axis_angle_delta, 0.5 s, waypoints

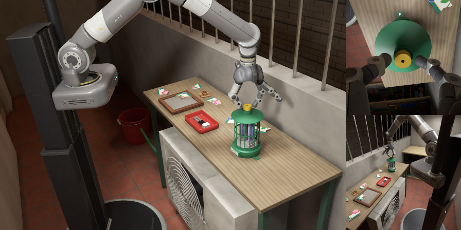R 709 -6 232, 0 0 -100, 97 26 0, 43, tips 0 -34 176, 30 125 157, 0 32 178, -30 123 159. Base. Camera 517 -1191 883, -8 86 -50, 99 4 -10

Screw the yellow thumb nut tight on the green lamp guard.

position: 0.0 0.0 0.0; rotation: 0.00 0.00 1.00 62.5; gripper: 4.3; thumb: 0.0 0.0 0.0; index: 0.0 0.0 0.0; middle: 0.0 0.0 0.0; ring: 0.0 0.2 -0.2
base: 0.0 0.0 0.0
